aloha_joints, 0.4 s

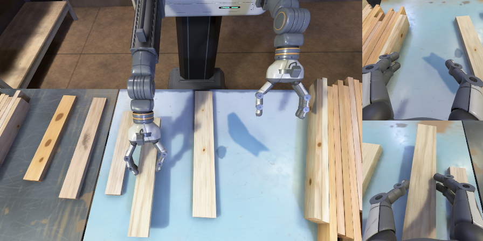R joints 0 80 168 1 -33 81, 808 -165 54, 73 1 -68, 11 -99 11, 49, tips 0 -34 146, 12 30 146, -12 33 147. L joints 8 87 9 9 -41 70, 653 230 138, 73 0 -69, -9 -99 -10, 95, tips 0 57 146, 12 -55 147, -12 -55 146. Torso joints 669. Camera 961 -24 637, -48 -6 -87, -4 100 -5
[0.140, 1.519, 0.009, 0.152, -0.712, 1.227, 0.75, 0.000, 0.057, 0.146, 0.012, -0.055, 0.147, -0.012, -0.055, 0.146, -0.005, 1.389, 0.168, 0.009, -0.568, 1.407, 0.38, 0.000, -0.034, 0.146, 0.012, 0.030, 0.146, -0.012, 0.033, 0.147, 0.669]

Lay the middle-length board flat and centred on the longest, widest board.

[0.140, 1.519, 0.009, 0.152, -0.712, 1.227, 0.76, 0.000, 0.057, 0.146, 0.012, -0.056, 0.147, -0.012, -0.056, 0.147, -0.159, 1.401, 0.129, -0.203, -0.598, 1.696, 0.27, 0.000, -0.028, 0.145, 0.012, 0.027, 0.145, -0.012, 0.026, 0.146, 0.669]
